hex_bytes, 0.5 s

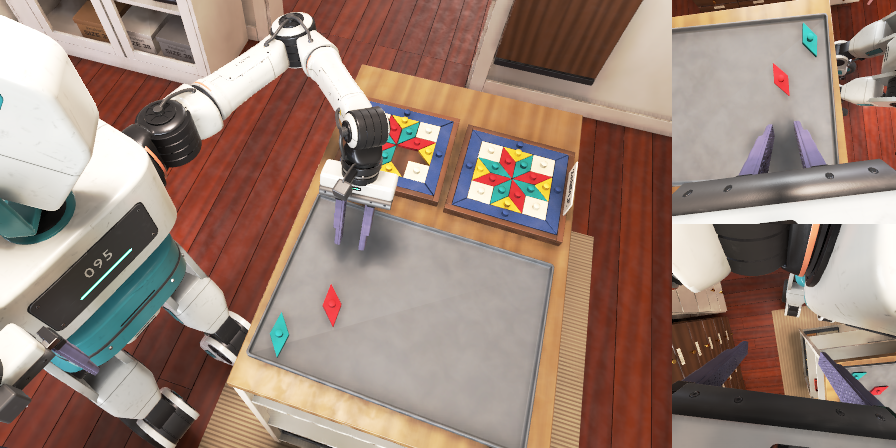R -384 710 123, 0 100 0, 56 0 83, 128. L 35 851 462, -7 97 -25, -96 0 27, 36. Base. Camera 936, 1 86 50, 100 -1 0

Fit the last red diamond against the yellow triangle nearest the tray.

800800800800800800000C88841A338047EA7CDB71800800800
